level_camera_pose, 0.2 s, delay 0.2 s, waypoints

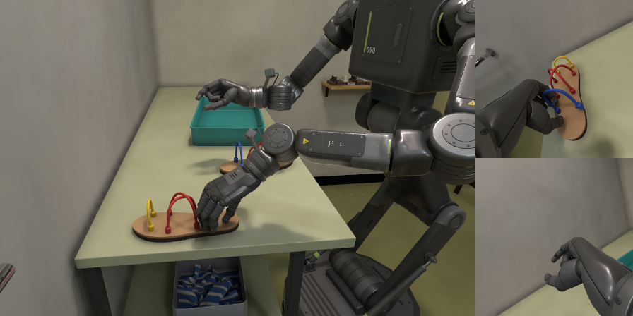R -95 236 883, -84 36 -41, -54 -47 70, 15, tips 15 25 125, 15 68 125, 6 43 74, -10 40 66, -22 39 59. L -44 418 573, -20 98 2, 90 17 41, 29, tips 16 -24 124, 21 -69 125, 4 -69 125, -12 -68 122, -28 -70 109. Base. Camera 454, 0 42 91, 100 -1 0
R476559471416536459446453570015t500500500i500500500m500500500r500500500l500500500 L489605393480598502590517541029t500500500i500500500m500500500r500500500l500500500 B500500500

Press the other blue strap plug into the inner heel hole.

Rr500499499l500499499 L489589393481598502590517541027t500499500r500499500l500499500
